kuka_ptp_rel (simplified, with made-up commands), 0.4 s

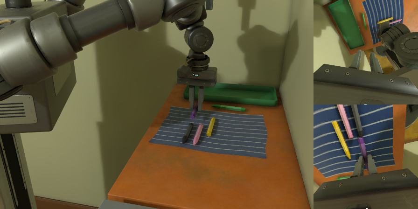R joints 112 -5 -112 84 -68 24 -68, 516 19 904, 0 0 -100, -93 37 0, 13. L joints 146 -3 -142 69 -65 71 99, 556 122 1185, 0 0 -100, -79 -62 0, 26. Torso joints 638. Base. Camera 337 -831 1283, 6 92 -40, 100 -8 -2

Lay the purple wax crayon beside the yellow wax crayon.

R: PTP_REL {A1 -2.15, A2 -0.43, A3 -0.87, A4 -0.29, A5 0.87, A6 -1.89, A7 0.20}
R: GRIP(22.8)
L: PTP_REL {A1 0.03, A2 0.08, A3 0.09, A4 0.11, A5 -0.03, A6 -0.08, A7 0.03}
